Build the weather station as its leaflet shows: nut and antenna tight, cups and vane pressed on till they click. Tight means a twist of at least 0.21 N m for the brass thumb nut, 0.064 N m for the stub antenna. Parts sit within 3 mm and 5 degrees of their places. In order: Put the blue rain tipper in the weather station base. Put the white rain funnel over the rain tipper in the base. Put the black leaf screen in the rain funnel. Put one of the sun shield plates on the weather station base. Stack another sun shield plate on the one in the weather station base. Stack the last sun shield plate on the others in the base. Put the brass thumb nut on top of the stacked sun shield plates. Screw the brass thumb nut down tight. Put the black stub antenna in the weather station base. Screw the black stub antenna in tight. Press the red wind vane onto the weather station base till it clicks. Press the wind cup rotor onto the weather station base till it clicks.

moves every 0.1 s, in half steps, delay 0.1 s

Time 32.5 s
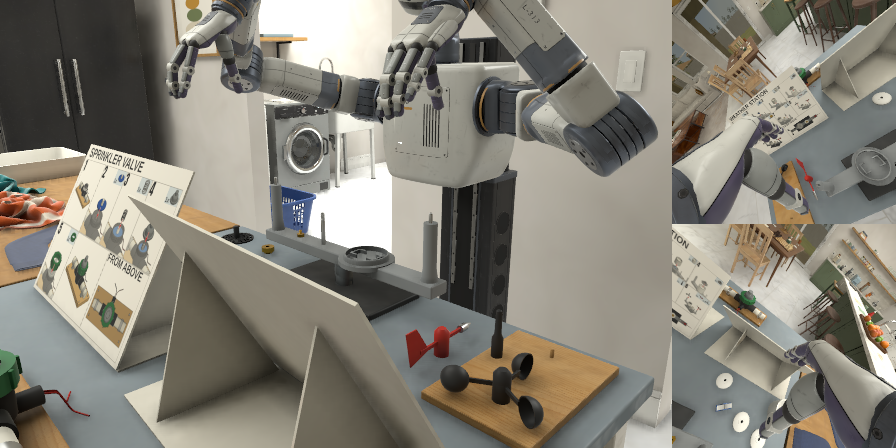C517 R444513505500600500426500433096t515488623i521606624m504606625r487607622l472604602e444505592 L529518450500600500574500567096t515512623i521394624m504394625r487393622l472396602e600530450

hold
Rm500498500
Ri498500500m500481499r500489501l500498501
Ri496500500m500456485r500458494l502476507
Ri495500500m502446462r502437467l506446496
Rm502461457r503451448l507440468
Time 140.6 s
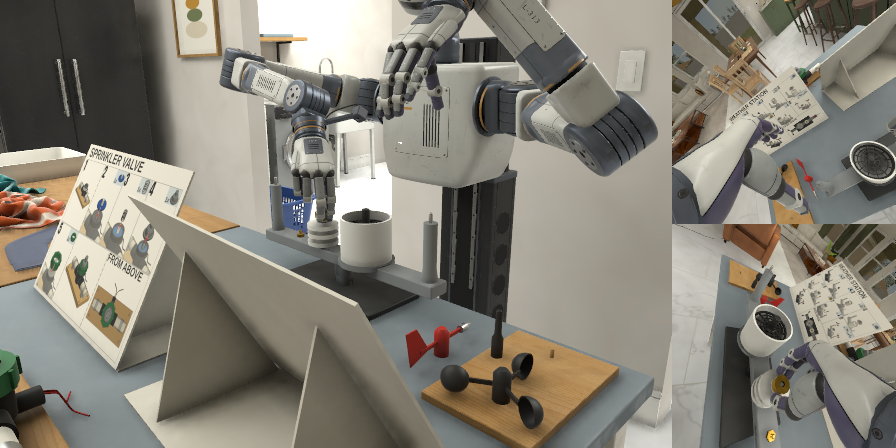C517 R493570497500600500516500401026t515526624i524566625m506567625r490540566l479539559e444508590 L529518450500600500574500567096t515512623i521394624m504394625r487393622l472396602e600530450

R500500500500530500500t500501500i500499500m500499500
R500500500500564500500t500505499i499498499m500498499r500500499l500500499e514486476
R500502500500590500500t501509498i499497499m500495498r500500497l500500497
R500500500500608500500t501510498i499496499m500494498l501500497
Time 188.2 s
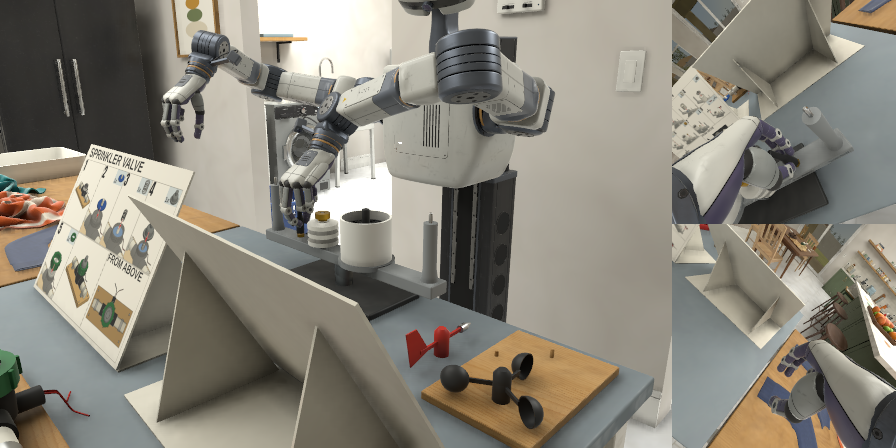C517 R413542571500600500439500421037t515521624i524573625m507573625r490540566l478539559e452518666 L481577510501600500583500556008t515465624i524442626m507441625r491460562l479460556e559507463

L500498500502606502500r500500497l500500498
L500500500502596500500l500499498e554510476
L500500500502588500500t501489496r500499498l500499498
L500498500502582502500
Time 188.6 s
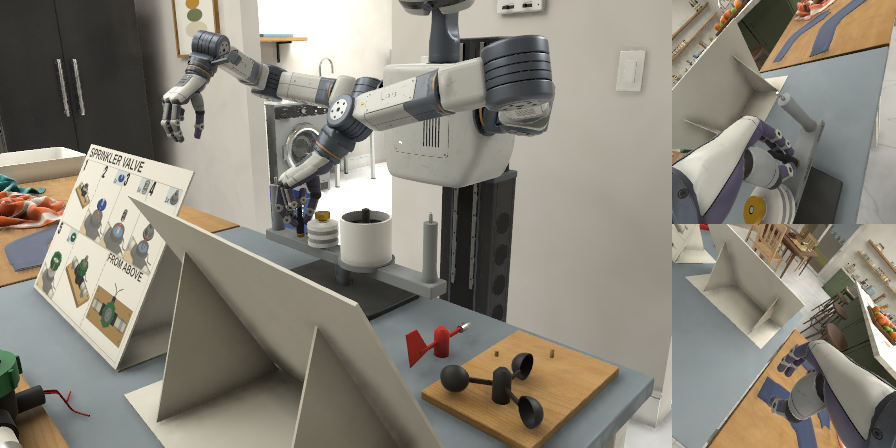C517 R413542571500600500439500421037t515521624i524573625m507573625r490540566l478539559e452518666 L482577510500600500599499490008t515465624i524442626m506441625r491460559l479460553e570509457

L498498500502578502500l500499498
L498498502500578502500r499499499e500576486
L498498502500582502500e488604490
Re500502500 L500500500500588500500e472620502
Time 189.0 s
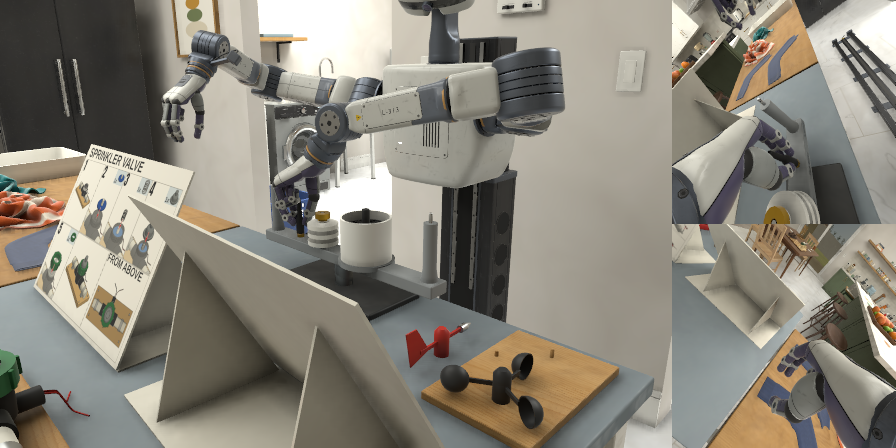C517 R413541571500600500439500421037t515521624i524573625m507573625r490540566l478539559e452518666 L481577510500600500581500441008t515466624i523444626m506442625r490459557l478459551e570521455

L500500500500600500500t501487496r500499499
L500500502500602500500t500492497i499504498m500502499
L500498502500572500500t500498500i500501500m500501500r500500501
L500498502500524500500t500502500i500499500m500498500r500501501
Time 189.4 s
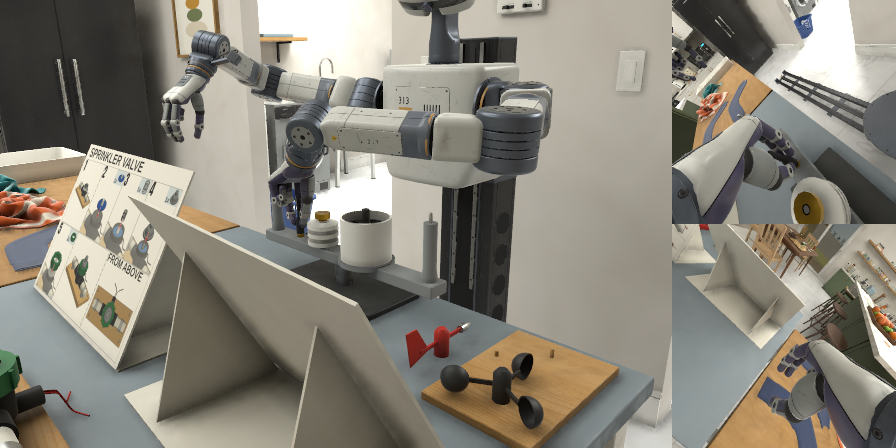C517 R413542571500600500439500421037t515521624i524573625m507573625r490540566l478539559e452518666 L481577510500600501531501405009t515466624i523443626m506442625r490458556l478459551e561534458

L500500500498458498500t500503500i500496500m500496500
L500500500498412498500t499505500i500491500m500493500r500500501l500500501
L502500500500396500500t499505500i500492500r500500502l500500503e560450476
L502500500500402502500t500502500r500501506l500501503
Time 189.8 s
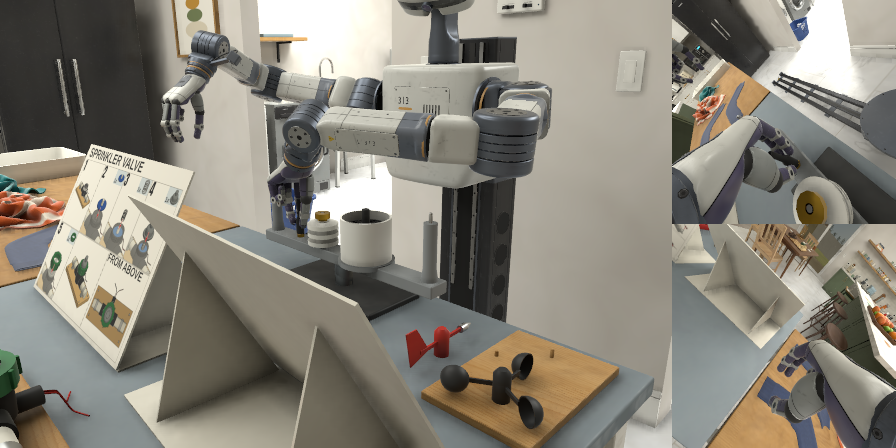C517 R413542571500600500439500421037t515521624i524573625m507573625r490540566l478539559e452518666 L481577510501600500558500418019t515471624i524437626m506437625r490459558l478459552e568530455

L502500500500408500500l501502505
L500500502500410500500t500499500m501499501r500500503l500501503e514470496
L500500502500412500500i500501500r500500502l500500503e496490502
Re502496502 L500500500500406500500r500500502l500500502
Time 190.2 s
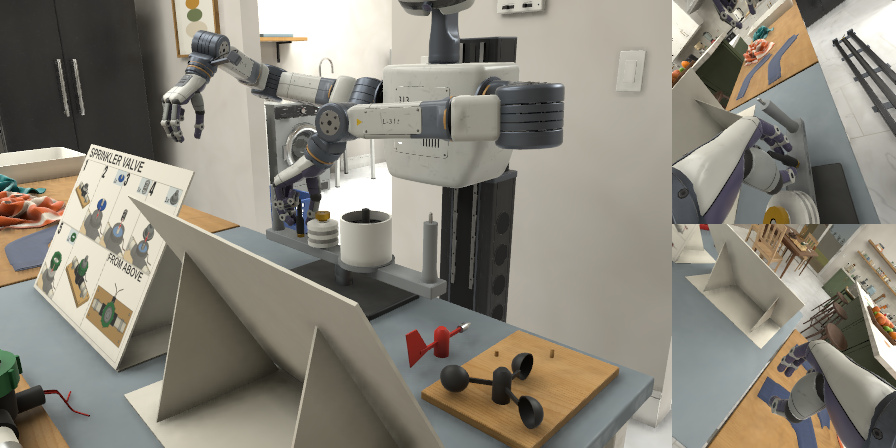C517 R413542571500600500439500421037t515521624i524573625m507573625r490540566l478539559e452518666 L482577510500600500594500467023t515472624i524434626m506435625r490460563l478460557e572523454

L500500500500400500500r500500502
L498498500500392500500r500500502
L498500502500384500500l500500501
L498500500498380498500
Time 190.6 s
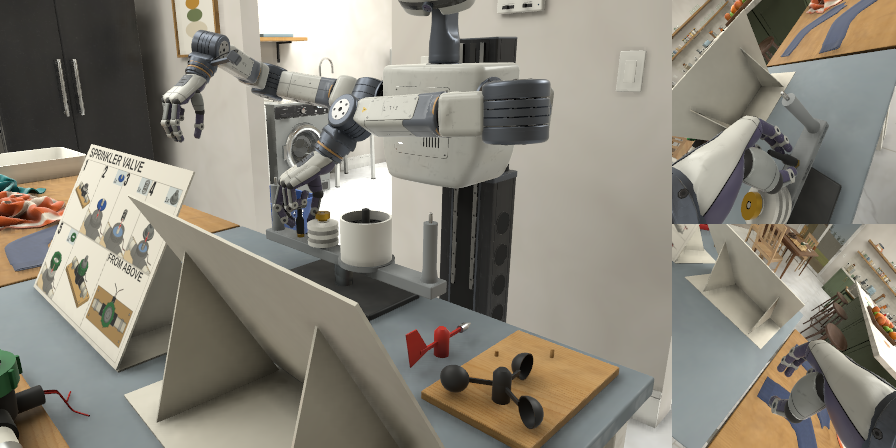C517 R413541571500600500439500421037t515521624i524573625m507573625r490540566l478539559e452517666 L482577510499600501595500532022t515472624i524435626m507434626r490460566l478460559e561522458

L498500500498378498500l501501501e394500562
L500502502498374498500e396466574
L502502502498374498500e406430584
L502498502498396496500e428420578
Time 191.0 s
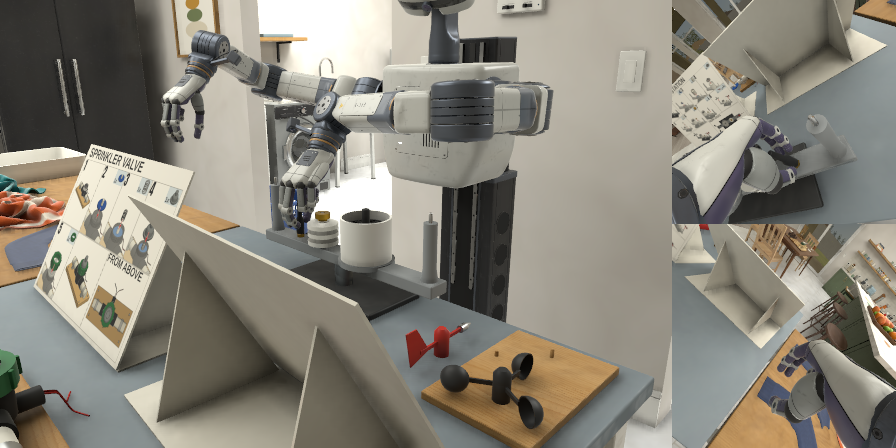C517 R413542571500600500439500421037t515521624i524573625m507573625r490540566l478539559e452517666 L481577510498600501542500591022t515472624i524435626m507434626r490460566l479461560e543517471

L500496500498438496500
hold
hold
hold
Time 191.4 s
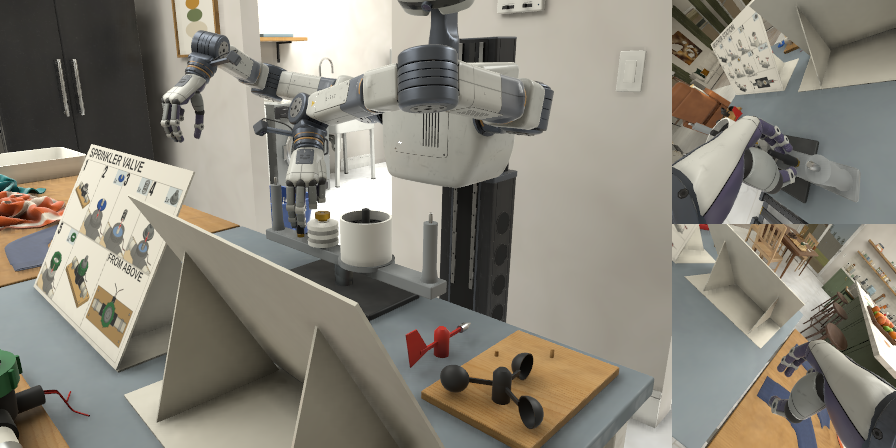C517 R413542571500600500439500421037t515521624i524573625m507573625r490540566l478539559e452517666 L481577510499600499506501600022t515472624i524435626m507434626r490460566l479461560e538511477

L502500502500492500500t500495500i500506500m500506500e496490508
L500500502500488500500e494482512
L500500500500498500500t500495500i500507500m500506500e498472512
L500500498500518500500t500495500i500502499m500504499e510476498
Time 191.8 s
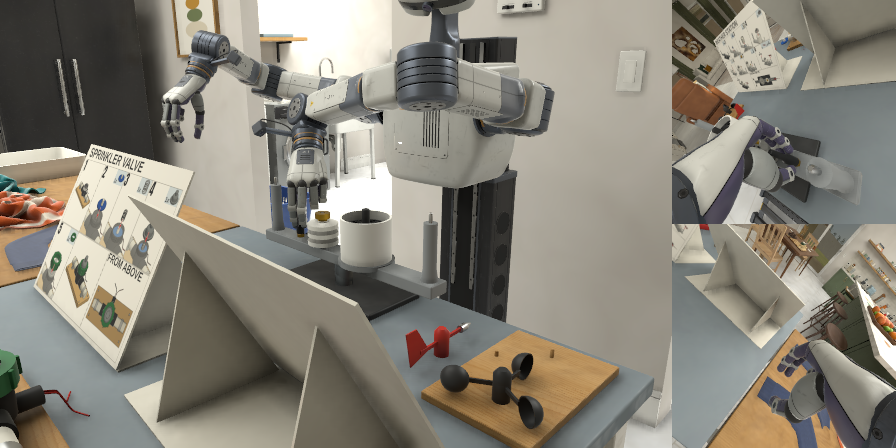C517 R413542571500600500439500421037t515521624i524573625m507573625r490540566l478539559e452517666 L481577510500600499502501600013t515468625i524439626m507440626r490460566l479461560e537508478

L500500500500558500500t500498499i500503499m500502499r500500499
L500500500500592500500t500493497i499505498m499503498r500499498l500499498
L500500500500616500500t501490497i499507498m499504498r500500497l500500497
L502500500502620500500t500492497i499505498r500500497l501500497
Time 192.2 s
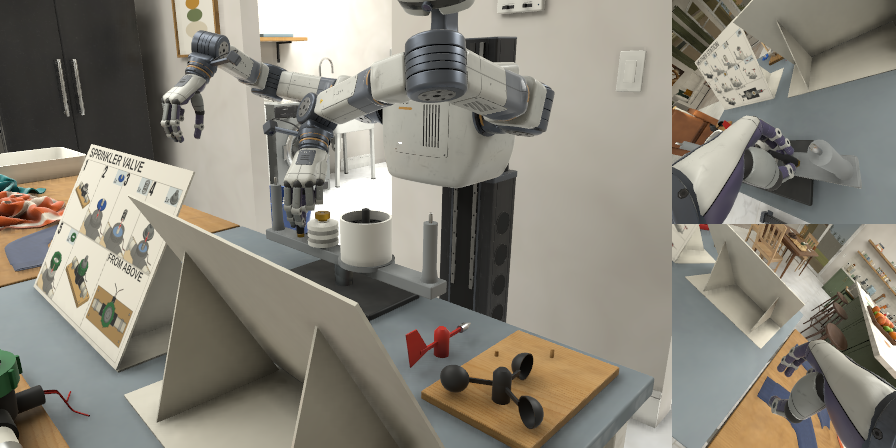C517 R413542571500600500439500421037t515521624i524573625m507573625r490540566l478539559e452517666 L481577510500600500542500591009t515466624i524441626m506441625r490460565l479461558e546506471

L502498500502622500500t500491497i499505498r500500497l501500497
L500498500500618502500t500490497i499506498m500504498r500500497e598514440
L500498500500612502500m500505498r500500497l500500498
L500498500502604502500t501490497i499507498r500500497l500500498
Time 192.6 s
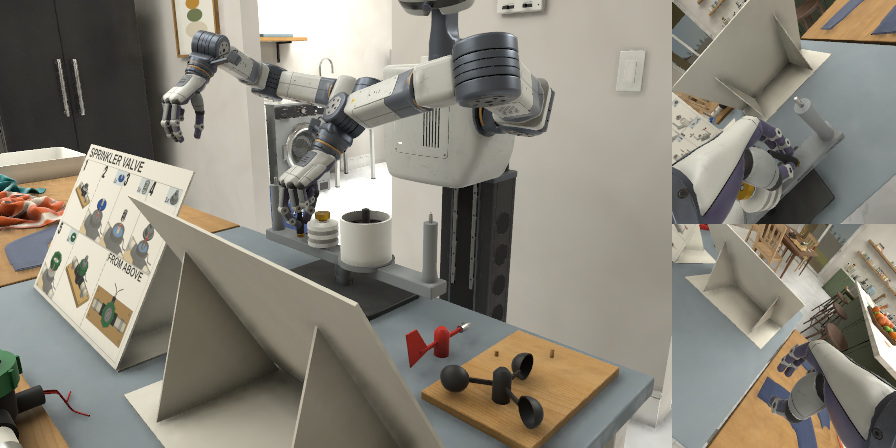C517 R413542571500600500439500421037t515521624i524573625m507573625r490540566l478539559e452517666 L481577510500600500594500533008t515465624i524442625m506442625r491460561l479461555e564508460

L500500500502594500500t501489497l500500498e550508478
L500498500502586502500m500506498r500499497l500499498
L498498500502580502500
L498498502502578502500e506548488
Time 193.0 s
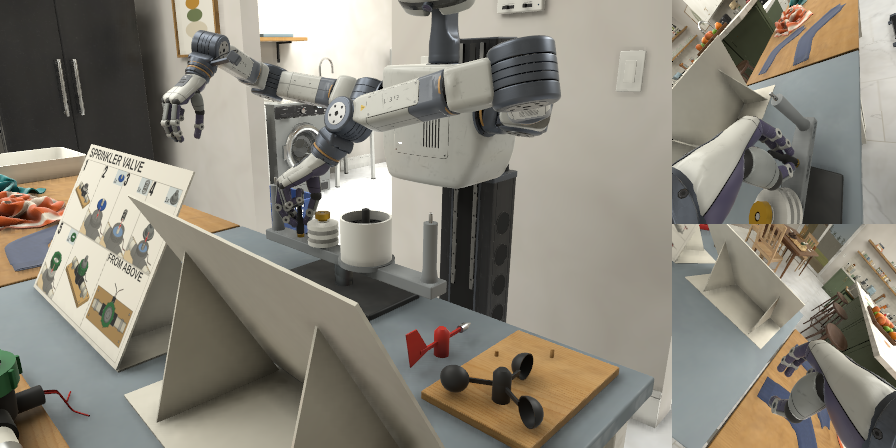C517 R413542571500600500439500421037t515521624i524573625m507573625r490540566l478539559e452517666 L482577510500600500596500473008t515465624i524443625m506442625r491460558l479460552e571510456

L498498502500580502500t501489496r499499499l500499499e494584488
L500498502500584502500e480614494
L500500502500592500500e466616506
L500500502500604500500t501488496i498505498m500504498r500498499l500499499
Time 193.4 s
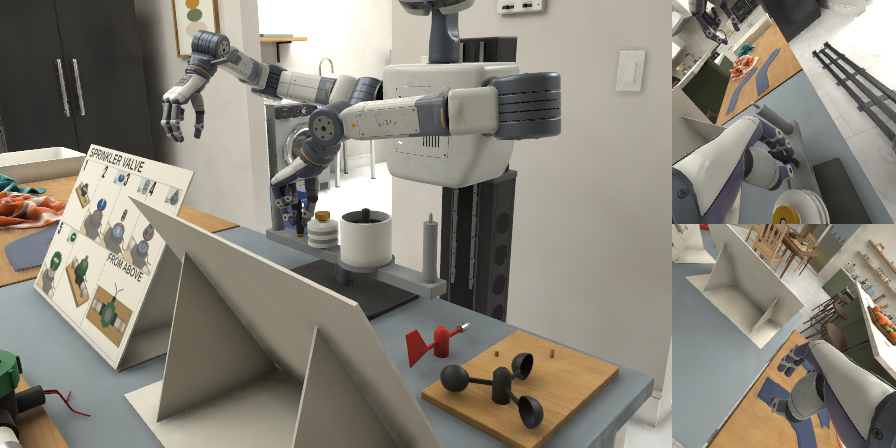C517 R413541571500600500439500421037t515521624i524573625m507573625r490540566l478539559e452517666 L481577510500600500569501428008t515466624i524444625m506443625r490459557l478459551e568528455

L500500502500594500500t500494498i499502499m500502499r500499500
L500498502500560500500t500501500i501500500m500501500r500501500l500501500
L500498502498502498500t500502500i501498500m500498500l500501501
L500500502498440498500t500503500i500496500m500495500
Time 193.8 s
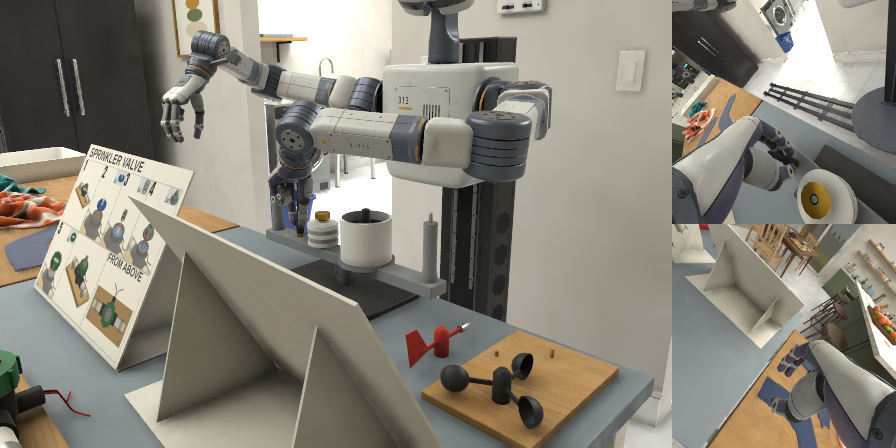C517 R413542571500600500439500421037t515521624i524573625m507573625r490540566l478539559e452517666 L481577510499600501525501403010t516468624i525443625m506443625r490459556l478459551e561535459

L502500500498404498500t499505500i500492500m500492500r500501502l501500501e562460472
L502500500500398500500i499494500r500500504l501502503e558444476
L502498500500406500500t500501500r500501503l501501505
L500500502500410502500r500500506
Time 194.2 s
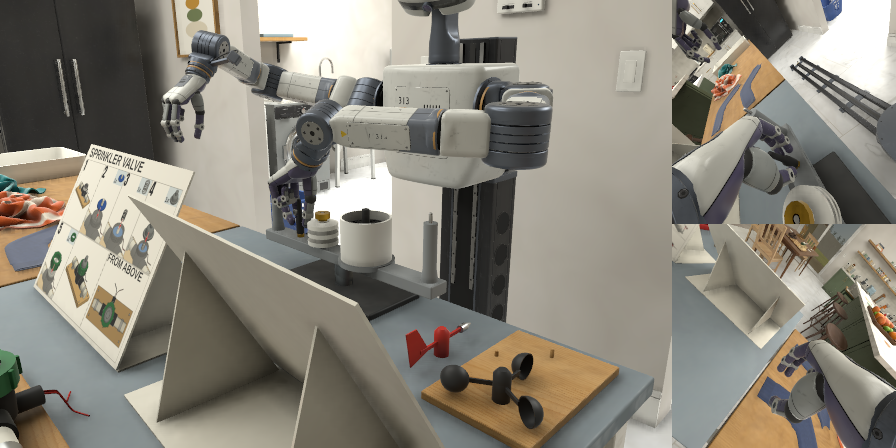C517 R413541571500600500439500421037t515521624i524573625m507573625r490540566l478539559e452517666 L481577510501600500574500433022t515473624i524436625m506435625r490460559l479460554e571526454

L500500502500412502500t500499500i500499500m501500500l500500502e510478498
L500500500500410500500r500500504l500500502
L500500500500404500500r500500502
L498498500500398500500r500500502l500500502
